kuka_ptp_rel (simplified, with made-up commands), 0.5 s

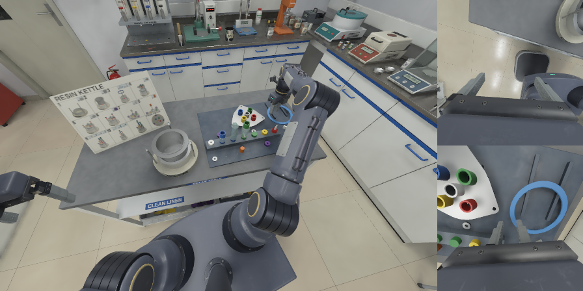R joints 35 45 4 49 -19 76 -37, 518 -564 88, 1 1 -100, 12 -99 0, 28. L joints -22 -19 -20 106 -26 93 2, 271 339 286, 0 0 -100, 0 -100 0, 110. Torso joints 486. Base. Head -22 55. Camera 39 -28 659, 53 -21 -82, -37 -93 0

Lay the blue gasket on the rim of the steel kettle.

R: PTP_REL {A1 1.57, A2 -1.79, A3 1.54, A4 2.04, A5 -1.70, A6 -0.93, A7 -10.95}
